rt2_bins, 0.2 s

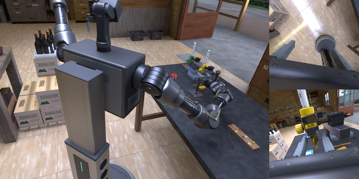R 692 -376 233, 75 66 0, 66 -75 0, 41. L 475 419 435, 0 0 -100, 0 -100 0, 110. Base. Camera -572 -505 820, 74 39 -54, 50 -86 6

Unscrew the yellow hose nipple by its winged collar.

0 128 128 128 128 129 157 160 128 128 128 128 128 128 0 128 128 128
